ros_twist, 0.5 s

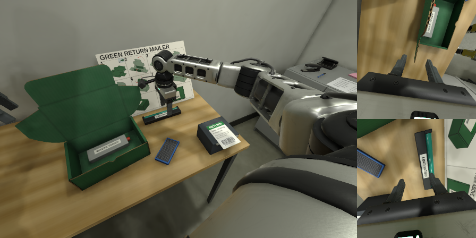R 531 -289 936, 2 0 -100, 99 -16 2, 63. L 590 147 1101, -1 -21 -98, -100 5 0, 50. Base. Head -36 45. Camera 106 -48 1352, 57 -42 -71, -59 -81 0

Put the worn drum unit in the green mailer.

right_twist: {linear: {x: 0.065, y: -0.047, z: -0.051}, angular: {x: 0.01, y: 0.04, z: -0.04}}
right_gripper: {position: 0.063}
left_twist: {linear: {x: 0.000, y: 0.000, z: 0.000}, angular: {x: 0.00, y: 0.00, z: 0.00}}
left_gripper: {position: 0.050}
cmd_vel: {linear: {x: 0.000, y: 0.000}, angular: {z: 0.000}}
head: {pan: 0.00, tilt: 0.00}
